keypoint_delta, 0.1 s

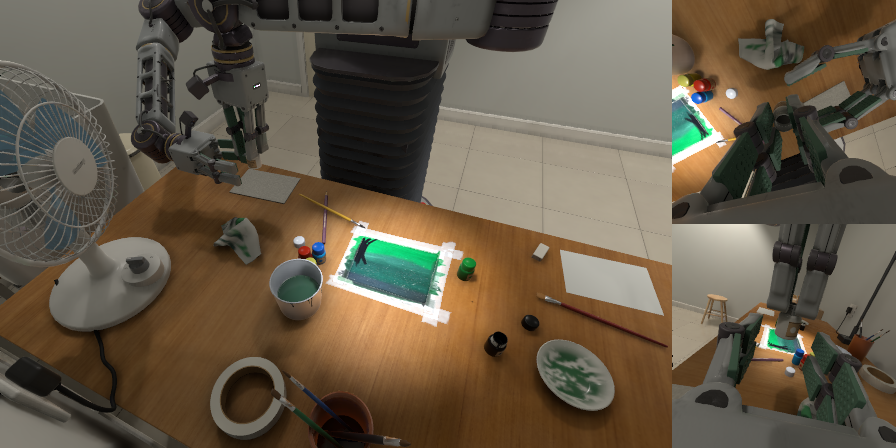R -207 392 562, 92 0 -39, -39 0 -92, 58. L -174 340 550, -3 100 -6, -85 0 53, 18. Camera 525, -2 72 70, 100 3 0

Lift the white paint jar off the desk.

R500500500500500499500500499 L478501513513499490484499509
